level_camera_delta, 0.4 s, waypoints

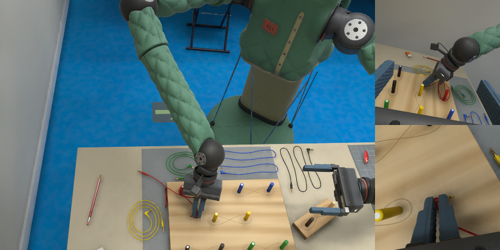R 130 1082 488, -7 88 -46, -98 1 17, 6. L 412 870 474, -100 7 3, 2 -6 100, 110. Camera 1122, 7 79 60, 100 -9 0

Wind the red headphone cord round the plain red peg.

R506501492499499501495 L500500500500500500500
